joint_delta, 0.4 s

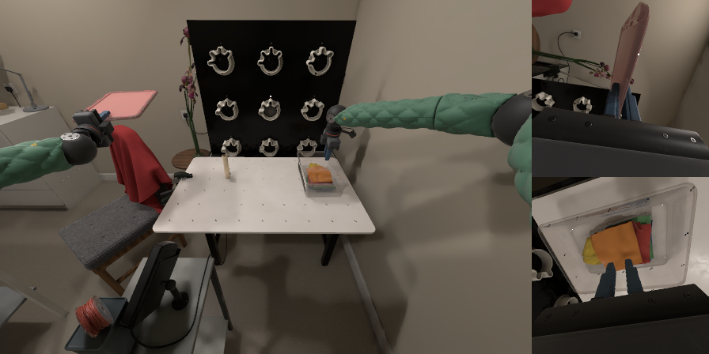R joints 104 34 -119 75 -77 67 124, 974 -263 167, 12 0 -99, -99 -5 -12, 17. L joints 107 85 -111 118 -14 -47 13, 804 591 412, 97 22 11, -11 -2 99, 6. Torso joints 650. Base. Head 2 36. Camera 150 6 644, 80 3 -60, 4 -100 0

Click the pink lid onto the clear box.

R492466514413512504454500 L496443461547475403532499 B500500500 E500500
